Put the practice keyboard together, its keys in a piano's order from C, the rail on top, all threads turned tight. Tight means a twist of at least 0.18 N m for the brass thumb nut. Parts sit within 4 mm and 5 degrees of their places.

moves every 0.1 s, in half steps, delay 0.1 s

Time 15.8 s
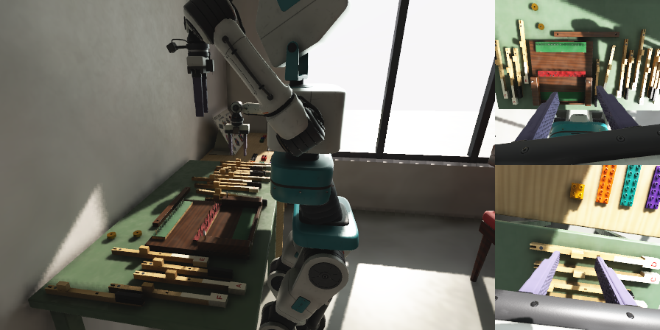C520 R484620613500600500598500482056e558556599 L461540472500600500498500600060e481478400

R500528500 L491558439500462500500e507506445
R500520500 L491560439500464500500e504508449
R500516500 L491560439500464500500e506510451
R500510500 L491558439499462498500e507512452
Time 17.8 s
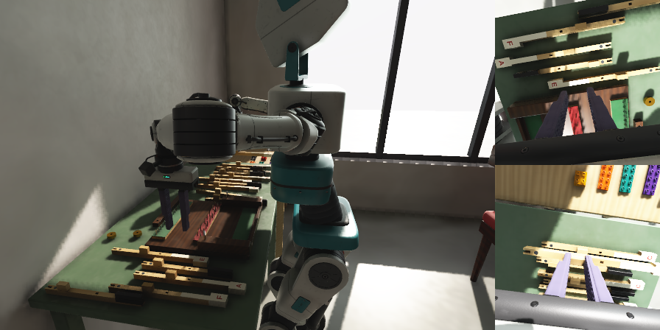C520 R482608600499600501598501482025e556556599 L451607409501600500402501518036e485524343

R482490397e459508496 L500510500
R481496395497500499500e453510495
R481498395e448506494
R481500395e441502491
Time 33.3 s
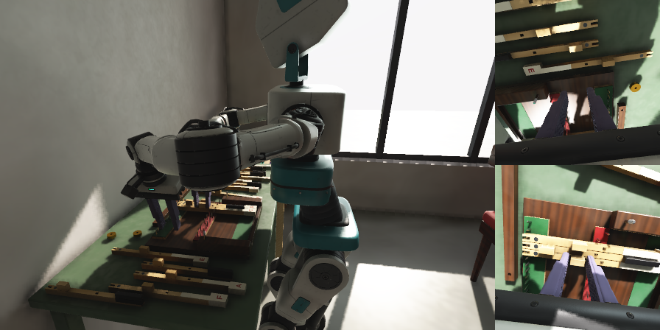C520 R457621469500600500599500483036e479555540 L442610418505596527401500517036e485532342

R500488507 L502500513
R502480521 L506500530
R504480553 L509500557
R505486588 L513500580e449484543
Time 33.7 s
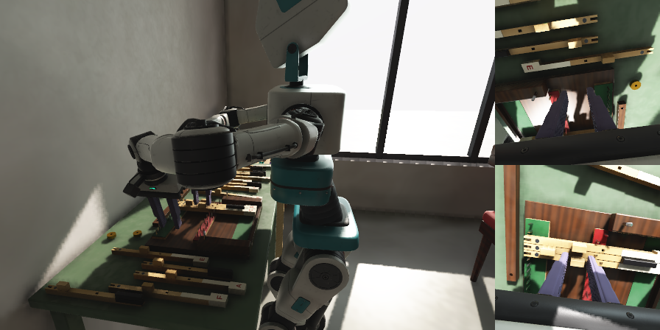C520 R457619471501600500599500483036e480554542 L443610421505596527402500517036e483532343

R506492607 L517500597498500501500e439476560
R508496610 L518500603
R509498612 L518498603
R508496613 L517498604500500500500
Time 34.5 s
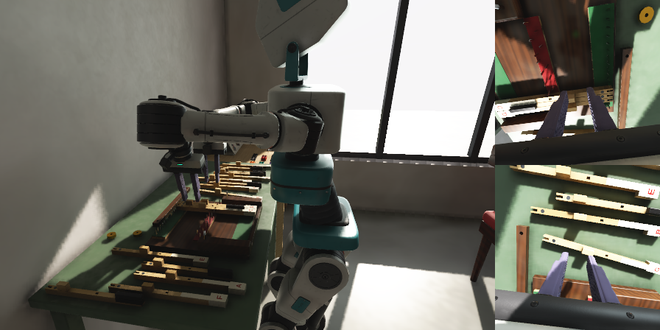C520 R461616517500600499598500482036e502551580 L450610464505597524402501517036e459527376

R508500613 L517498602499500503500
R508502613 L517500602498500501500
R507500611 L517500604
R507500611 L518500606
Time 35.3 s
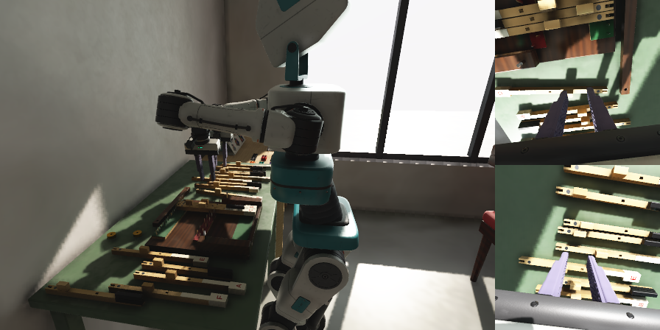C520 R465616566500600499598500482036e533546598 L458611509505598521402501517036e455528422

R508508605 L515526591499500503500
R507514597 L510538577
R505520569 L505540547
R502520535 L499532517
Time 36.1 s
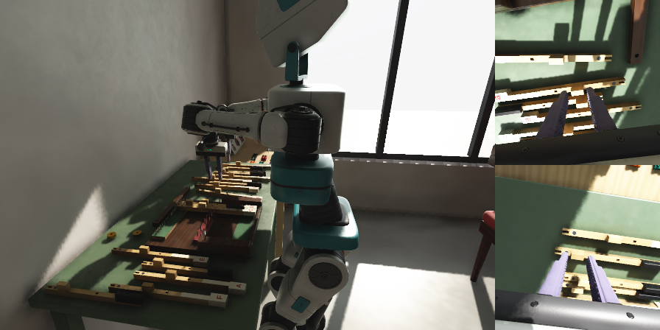C520 R467621593500600500598500482036e541545600 L462620531504598520401500517036e463537444

L500508500506500498500
R500500500 L500516500511500498500
L499524498511500498500
L500526500
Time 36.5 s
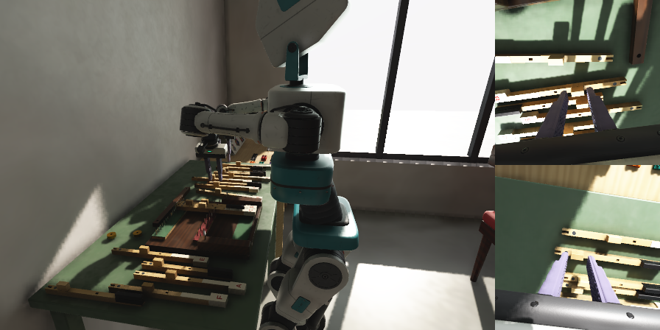C520 R467621593500600500598500482036e541545600 L462622531504597524401500517036e462538442

L501522502503500501500
L501514502e501498502
hold
hold
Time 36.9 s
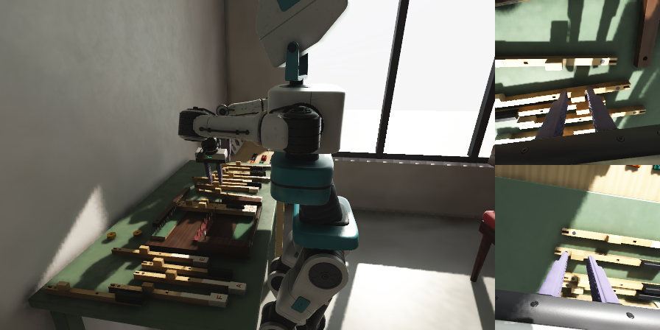C520 R467621593500600500598500482036e541546600 L462627531505596527401500517036e461541441

L500500500
L500500500500500500479
hold
hold
hold
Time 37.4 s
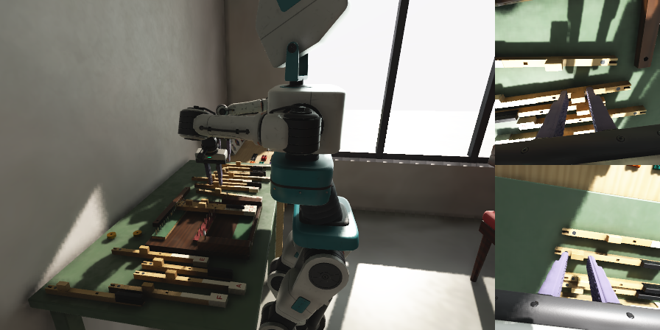C520 R467621593500600500598500482036e541546600 L462627531504596527402500517026e461540441

hold
hold
L500494500
L500482500
L500460500
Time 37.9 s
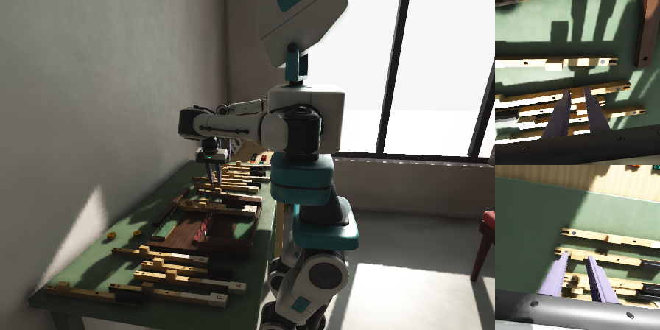C520 R467621593500600500598500482036e541546600 L462626531504596527402500517025e461540441

L500436500
L499418491
L498414475
L496432450
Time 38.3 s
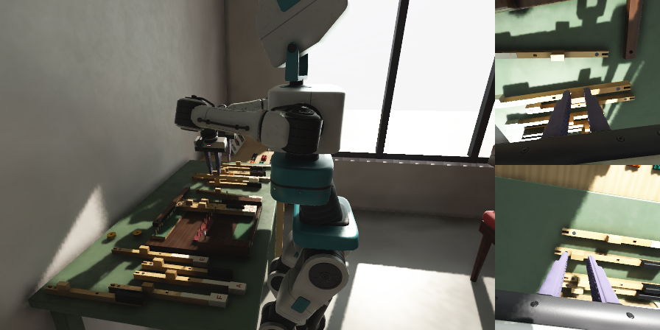C520 R467621593500600500598500482036e541546600 L462611530504596528401499517025e460533439

L494464422
L493488403
L492500397
L492502397
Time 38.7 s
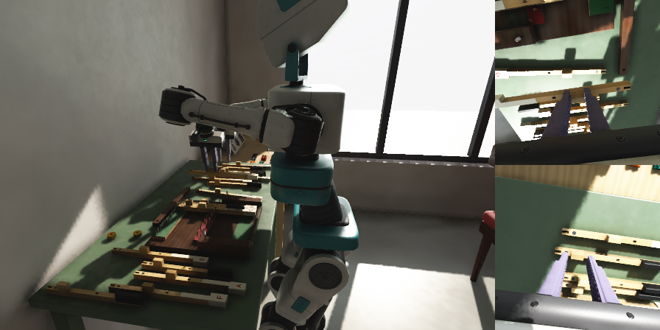C520 R467621593500600500598500482036e541546600 L461604513504596528401499517025e455525423

L492502397
L492502397
L492502397e508492403
L492502397e515494403
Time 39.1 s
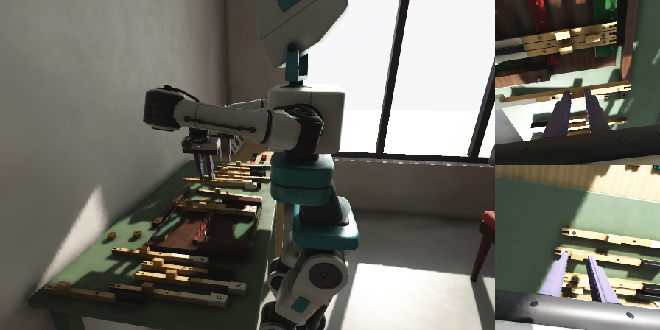C520 R467621593500600500598500482036e541546600 L459604491504596528401499517025e454524401

L492502397e521500402
L493506403e526506408
L495514412e528510419
L497522437
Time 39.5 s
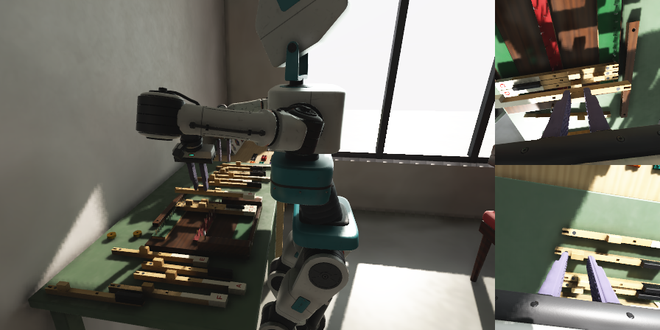C520 R467621593500600500598500482036e541545600 L457605469504596528401499517025e458524379

L497526471499498498500
L497522492
hold
L500502500
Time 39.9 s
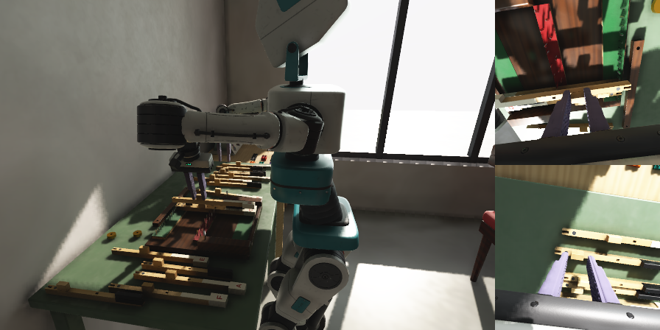C520 R467621593500600500598500482036e541546600 L456610463505596527401500516025e461527372

hold
hold
R500508500 L499512503500502500500
R500518500 L501524504
R500526500500502500500 L502530503
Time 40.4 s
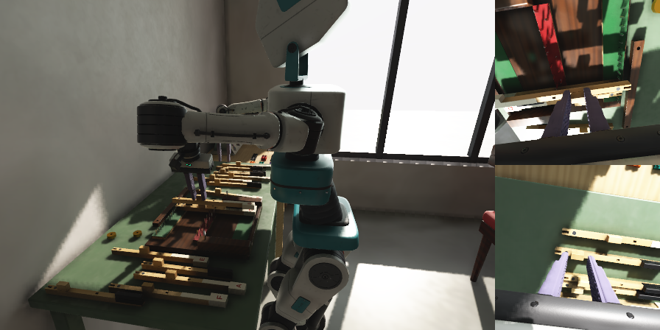C520 R467622593500600500598500482036e541546600 L456611463505596527401500517025e460527372

R500528500e497498499 L503528501
R500522500 L500528500
R497512499501500502479 L500526500
R500508500 L500520500
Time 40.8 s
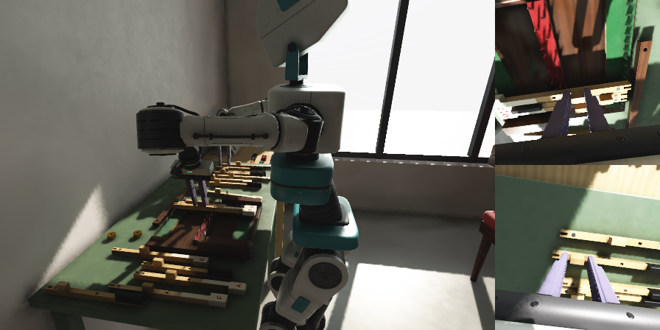C520 R467627593500600500598500481036e540546599 L456617463505596527401500517025e459530373

R500502500 L500512500498500501511
hold
L500502500500500500500
hold
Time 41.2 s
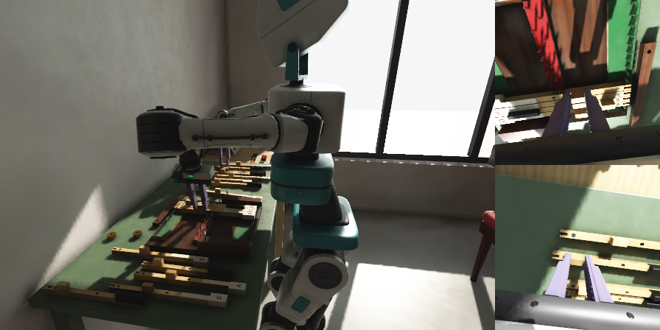C520 R467628593500600500598500481025e540546599 L456620464504596527401500517025e459531374

hold
hold
R500498500
R500486500
R499468498 L501498497
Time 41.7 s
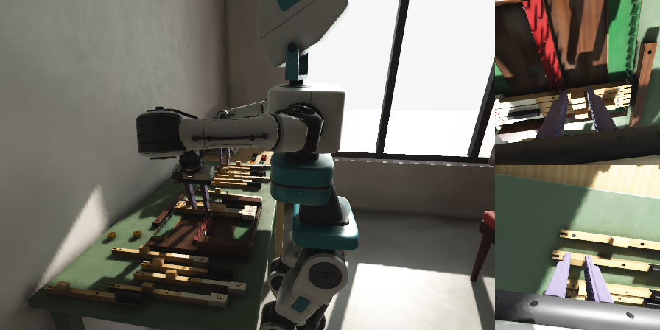C520 R467628593500600500598500481025e540546599 L456620464505596527401500517036e459532374

R499442491 L500490493
R498422479 L498482479498500501500
R491424451 L496484447494500502500
R486440421499500498500 L492488416491500501500e535482441
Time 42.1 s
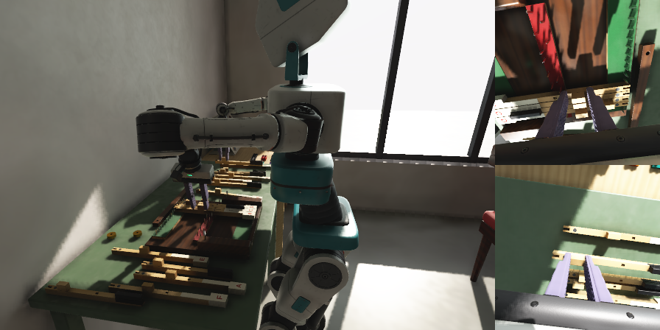C520 R466616591499600500598501481025e541544600 L456618461504596527401500517036e460531372

R482458401 L491494396488500501500
R481474395 L491496388487500502500
R480486393e440496482 L491498388487500502500
R481492392 L491500388487500502500
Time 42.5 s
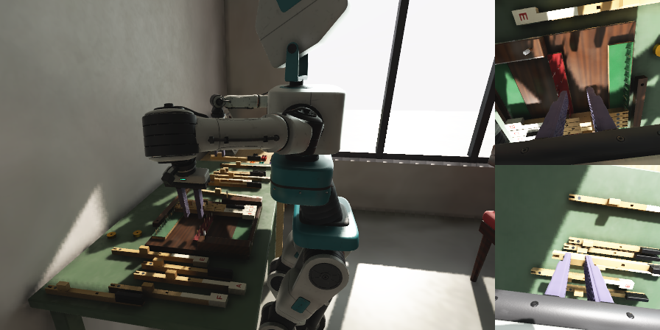C520 R463606572500600500598500481025e533543598 L454616440503598519401499517036e469529357

R481496392500498500500 L491500388487500502500
R481500392 L491502388487500502500
R478500392 L491504388487500502500
R478500392 L491506388487500502500
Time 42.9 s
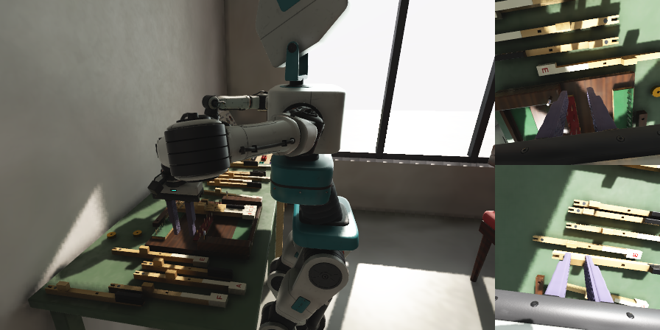C520 R458605548500600501598500482025e518544592 L452616416501599511401499517036e483531343

R481500392 L490510394487500502500
R481500392 L492514405488500501500
R480500393 L495520434491500501500
R478500392 L497522466496500501500
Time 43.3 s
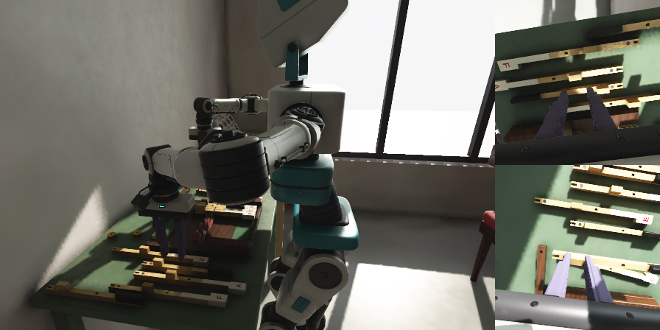C520 R454605524500600501598500482025e502546581 L450618393500600502401500517036e496535335

R478500392e438496426 L498514487
R480500393
R481500392
R481500392498498501500
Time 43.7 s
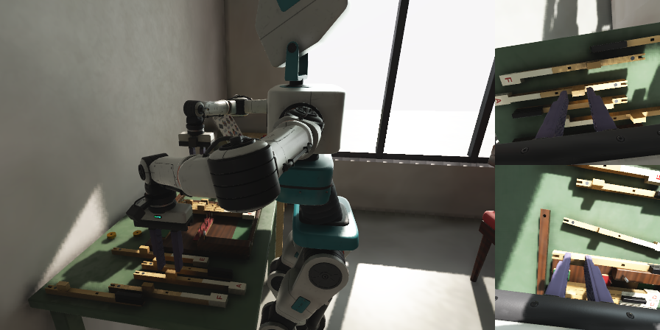C520 R449605501500600501598500482025e488545564 L450621389500600500401500517036e498536334

R481498392
R480500393
R480506398
R483514410
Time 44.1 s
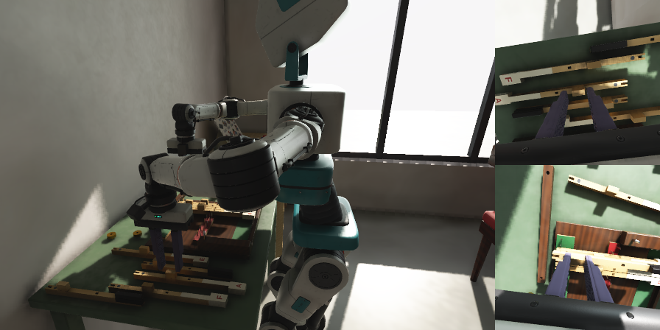C520 R445605477501600501598500483025e479545543 L450621389500600500402500517036e498536334

R490524442
R495528474
R498518494
hold
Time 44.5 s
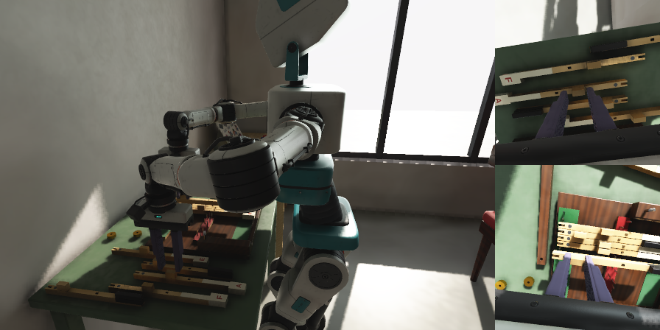C520 R442610464500600501598500483025e476546530 L450621389500600500402500517036e498536334

L500500500
hold
R498502501
R499512503 L499508503
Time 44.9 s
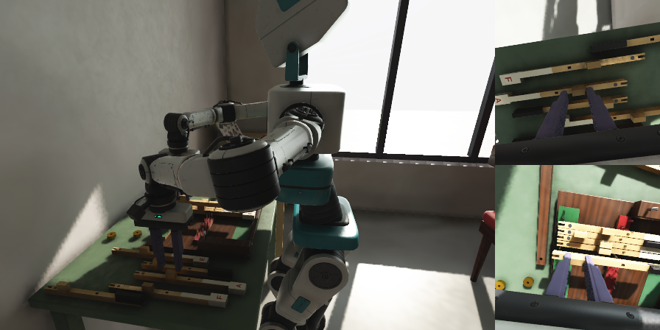C520 R442611464500600500598500483025e477547530 L450621389500600500401500517036e498536334

R499524503 L499518503e490496507
R499530503 L498524501e487494509
R500530500 L498526501
R500528500 L500522500
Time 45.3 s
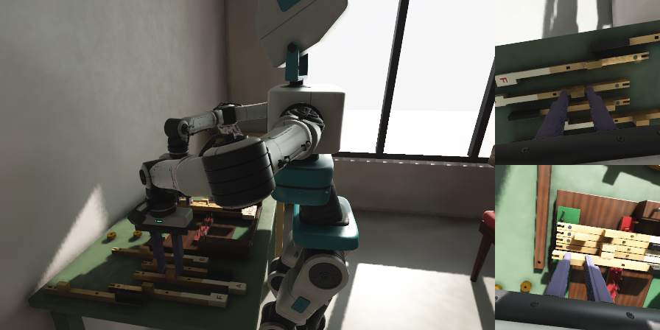C520 R442616464500600500598500483025e477549531 L449625389500600500402500517036e496535335

R500524500 L500514500500500500479
R500518500 L500506500
R500512500500500500511 L500502500
hold
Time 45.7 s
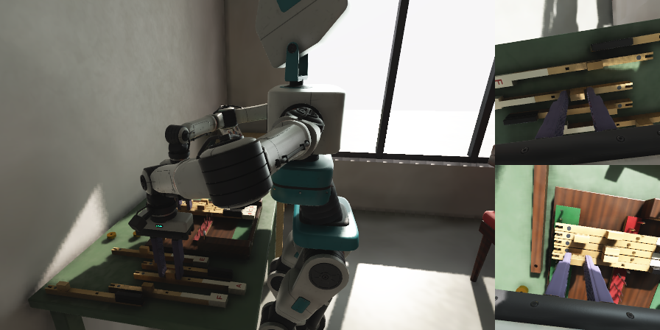C520 R442621464500600500599500483025e477552530 L449628389500600500402500517036e495535335

hold
hold
hold
hold
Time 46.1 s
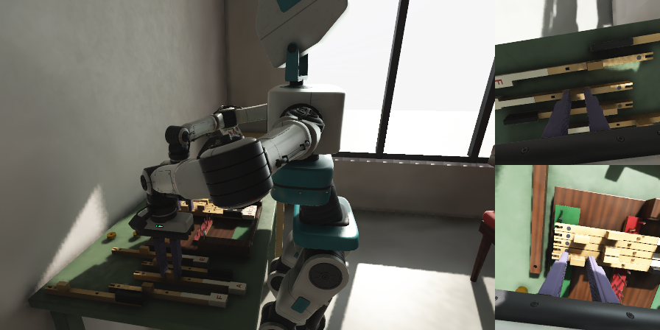C520 R442621464500600500599500483036e477552530 L449628389500600500402500517025e496535335

L500498500
L500486500
R500498500 L501470502
R501486502 L500446507
R502472506 L501424519
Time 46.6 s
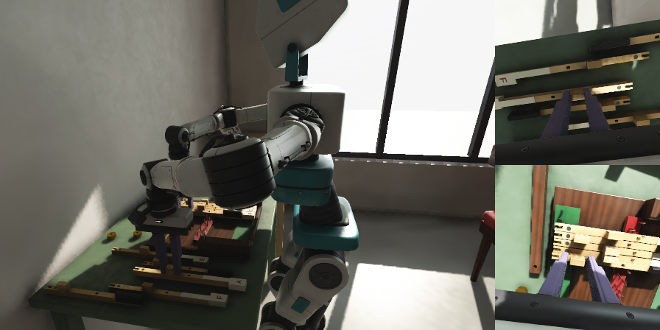C520 R442621464500600500599500483036e477552530 L449623390500600500402500517025e497535335

R509466535 L504424545
R517470568 L505438573
R522484594 L507458594
R525494603 L508472603
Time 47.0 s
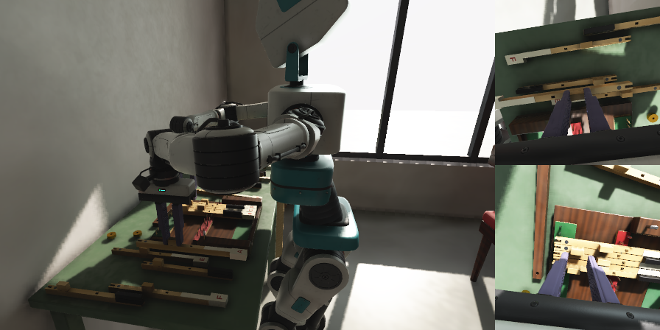C520 R444614474500600500599500483036e478549539 L450609401500600500401500517025e492531337

R528498604 L509484604
R528500604 L509492604
R528500604 L508496605
R527500605 L509500607e432478589
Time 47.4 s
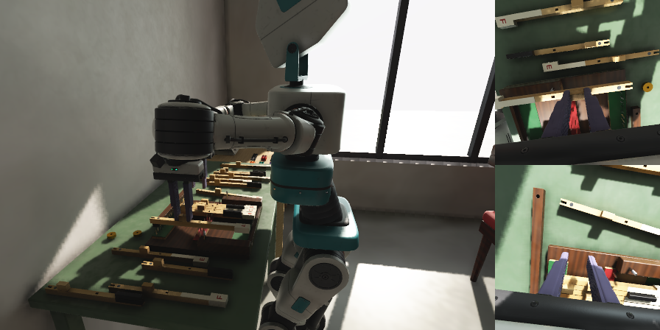C520 R451614497499600500599501483036e486549560 L452605424500600500401500517025e475525351

R527502605 L508502605e439478596
R529502605 L508506605
R529504605 L508510598
R527508602 L507514587
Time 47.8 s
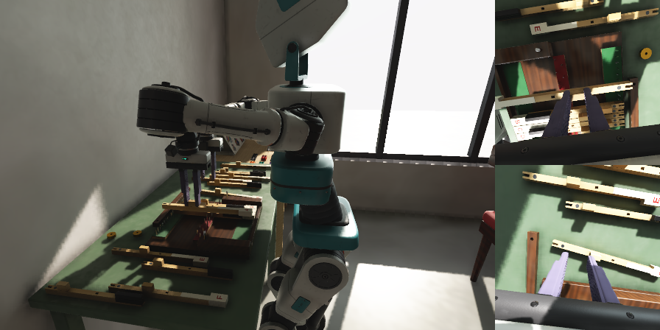C520 R457614520499600500599501483036e500548579 L454606447500600500402500517025e462521372

R525516596 L506520559
R520524585 L503522529
R515528555 L499514510
R507528524 L498504501
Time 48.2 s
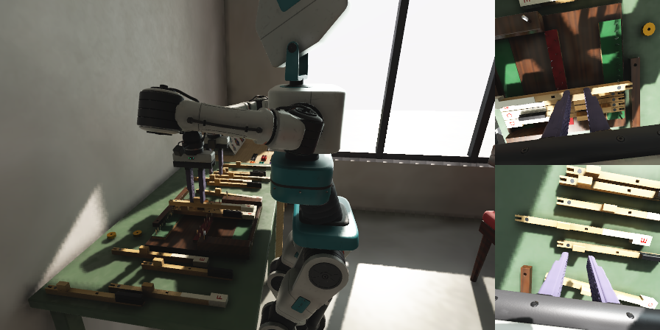C520 R462618540500600500598500483036e516548590 L455611458500600500401500517025e456523385

R502518506
hold
hold
hold
R498508501 L501512502
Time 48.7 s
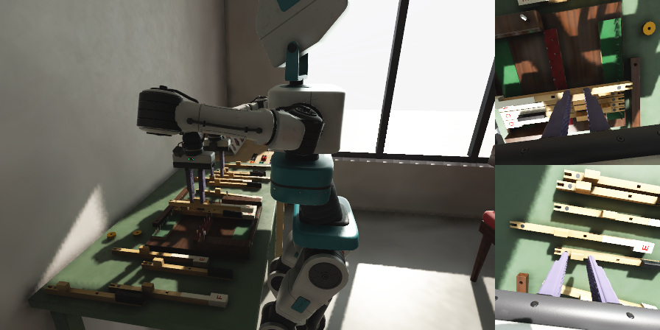C520 R463621541500600500599500483036e518549592 L455611458500600500402500517025e456523386

R498516501 L502526503
R498524501 L503530501
R500528500 L500530500
R500522500 L500528500
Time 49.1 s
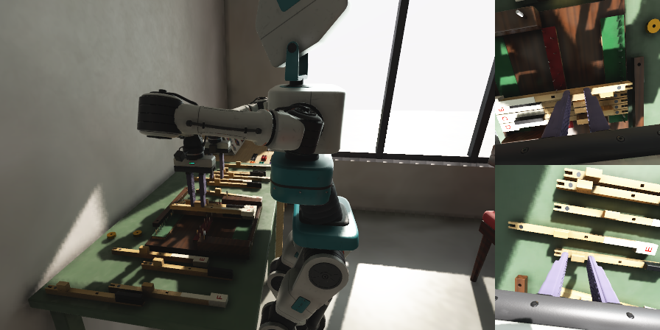C520 R462624542500600500599500483036e518550591 L456615458500600500402500517025e456525387

R500514500500500500479 L500526500
L500518500
L500512500498500501511
R500500500
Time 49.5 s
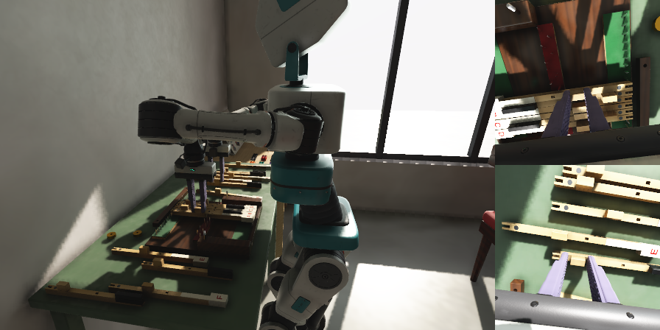C520 R462628542500600500599500483036e518552591 L456620459500600500402500517025e455528387

hold
L500502500
hold
hold
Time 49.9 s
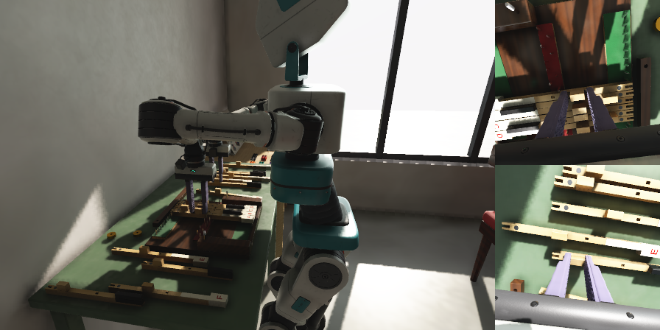C520 R462628542500600500599500483025e518552591 L455621459500600500401500517036e455529388

R500498500
R500486500
R499466498 L500498500
R497438488 L500486500
R494418473 L499472496
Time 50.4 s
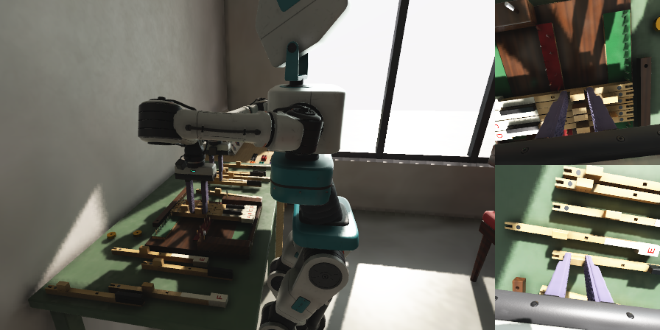C520 R462624541500600500599500483025e518550591 L456621459500600500402500517036e455528388

R488424446 L496462472e513474465
R479442418 L492458441500502500500e524472438
R474462400 L488468417499506498500e533482416
R472476393 L486482403501508497500e542498407
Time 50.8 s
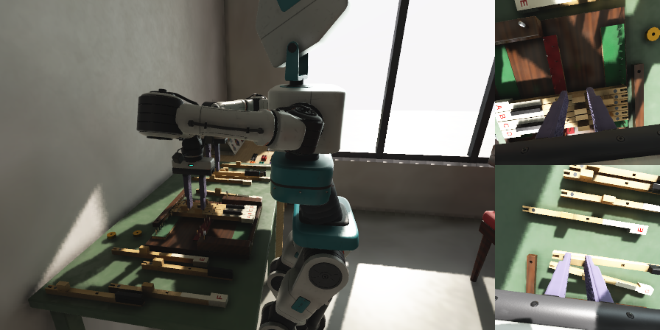C520 R459609530500600500599500483025e509546586 L454613452499600500402499518036e458524381

R474486392 L486490399500506500500e551502404
R474494392 L485494397500506500500e557506409
R473498391 L485496397499506498500
R473498391 L485498397497506499500
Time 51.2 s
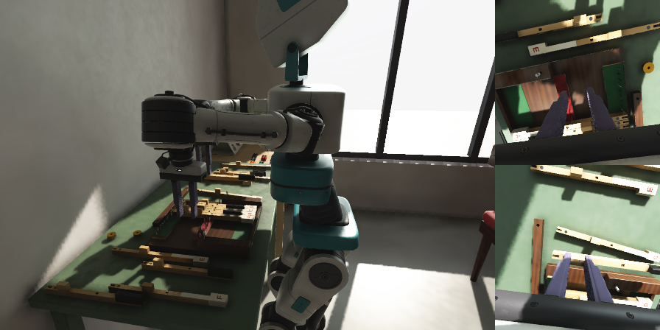C520 R454605507501600501598499483025e492545570 L451611431500600501403500523036e468524360

R473500391 L485500397498506501500
R472500393 L486500399498506501500
R474500392 L486500403497506499500
R474500392 L486500413499506498500
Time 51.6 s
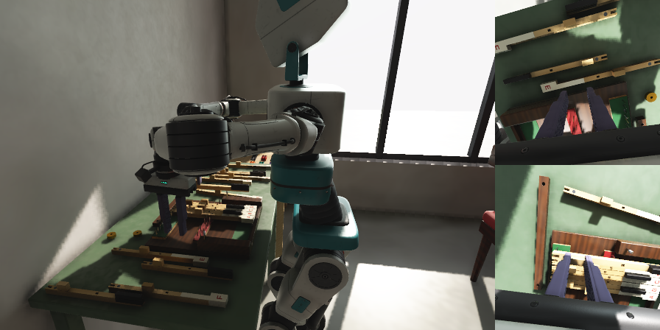C520 R447605483501600501598499483025e481545549 L448610408500600500404500528036e483529343

R475506397 L488500436
R477514407 L495500460
R485522441 L498500482498500501500
R492528474
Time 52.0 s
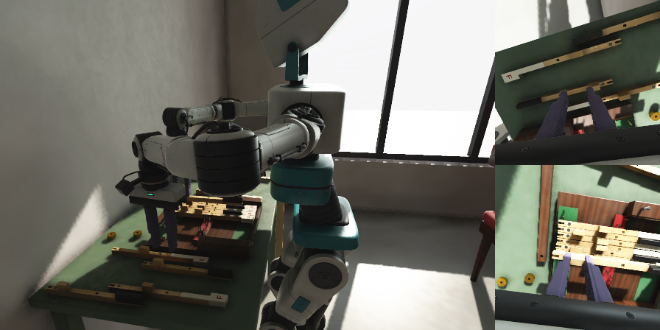C520 R442607461501600501598499483025e476544527 L446610394501600501405500530036e493532337

R496520493
hold
L500500500
hold
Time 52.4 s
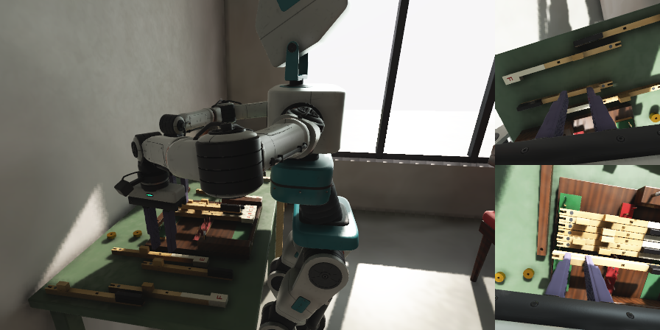C520 R441611457500600500599500483025e476546523 L445610393500600500405500530036e493532337

R499502503
R499512503
R501522502
R501528502
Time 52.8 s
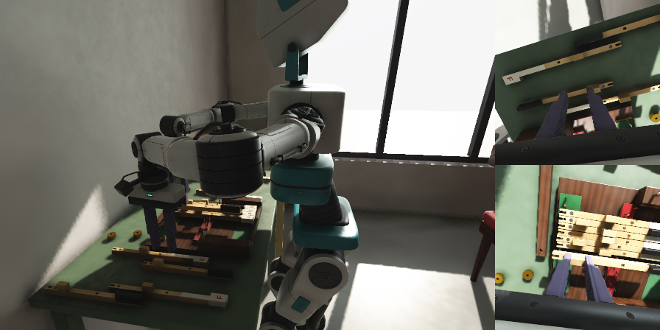C520 R441612457500600500599500483025e476546523 L445610393500600500405500530036e493532337

R501530502
R499528503
R500526500
R500520500
